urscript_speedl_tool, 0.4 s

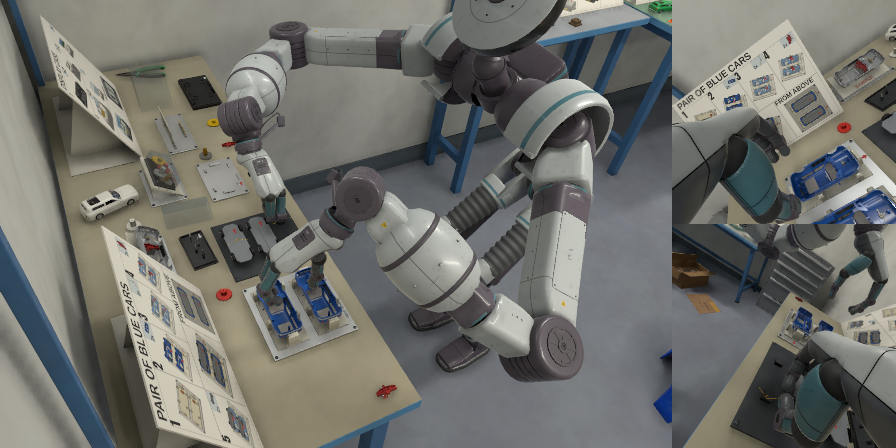R -106 959 1004, 5 100 -1, 41 -3 -91, 0, tips 24 45 133, 27 72 136, 9 55 93. L -36 854 690, 0 100 0, 90 0 44, 60, tips 21 -17 153, 34 -98 155, 10 -98 154. Base. Camera 998, 4 70 71, 100 -5 0

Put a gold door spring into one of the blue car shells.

speedl(in_tool([0.018, 0.000, 0.013, 0.00, 0.00, 0.00]), a=5) # right
rq_move(255) # right
set_thumb([0.000, 0.000, 0.000]) # right
set_index([0.000, 0.000, 0.000]) # right
set_middle([0.000, 0.000, 0.000]) # right
speedl(in_tool([0.000, 0.000, 0.000, 0.00, 0.00, 0.00]), a=5) # left
rq_move(125) # left
set_thumb([0.000, 0.000, 0.000]) # left
set_index([0.000, 0.000, 0.000]) # left
set_middle([0.000, 0.000, 0.000]) # left
set_base([0.000, 0.000, 0.000])
